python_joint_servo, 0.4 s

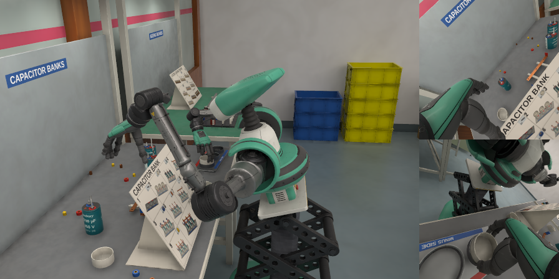R joints 79 83 -58 121 127 -94 -86, 359 -261 52, -2 0 -100, -59 81 1, 62, tips 15 8 125, 24 85 125, 6 85 125, -10 43 56, -22 41 51. L joints 111 78 -36 95 95 -109 3, 448 418 344, 0 -1 -100, -96 29 -1, 96, tips 15 12 123, 21 -106 124, 4 -106 125, -13 -107 122, -28 -104 102. Torso joints 114. Base. Camera -2 1380 784, 19 -91 -36, -98 -19 -3
right.servo_j([1.387, 1.455, -1.012, 2.112, 2.217, -1.645, -1.496])
right.gripper.move(0.062)
right.move_thumb(0.015, 0.008, 0.125)
right.move_index(0.024, 0.085, 0.125)
right.move_middle(0.006, 0.085, 0.125)
right.move_ring(-0.010, 0.043, 0.056)
right.move_little(-0.022, 0.041, 0.051)
left.servo_j([1.945, 1.353, -0.633, 1.650, 1.664, -1.910, 0.055])
left.gripper.move(0.096)
left.move_thumb(0.015, 0.012, 0.123)
left.move_index(0.021, -0.106, 0.124)
left.move_middle(0.004, -0.106, 0.125)
left.move_ring(-0.013, -0.107, 0.122)
left.move_little(-0.028, -0.104, 0.102)
torso.move(0.114)
base.move(0.000, 0.000, 0.000)

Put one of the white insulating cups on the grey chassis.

right.servo_j([1.370, 1.457, -1.023, 2.113, 2.199, -1.627, -1.508])
right.gripper.move(0.047)
right.move_thumb(0.016, 0.032, 0.122)
right.move_index(0.023, 0.071, 0.124)
right.move_middle(0.006, 0.073, 0.123)
right.move_little(-0.021, 0.041, 0.051)
